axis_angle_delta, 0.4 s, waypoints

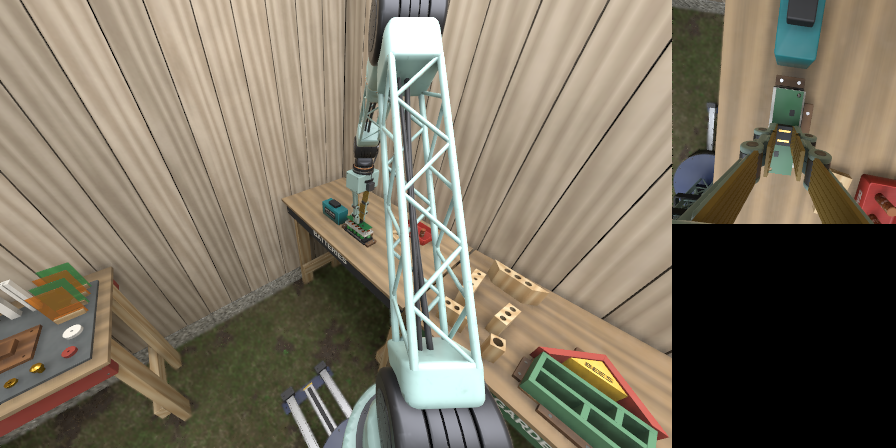R 680 -470 111, 0 0 -100, 0 -100 0, 23. Base. Camera 49 157 740, 63 -49 -60, -61 -79 0

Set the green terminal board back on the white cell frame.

position: 0.0 0.0 -1.0; gripper: 0.0
base: 0.0 0.0 0.0
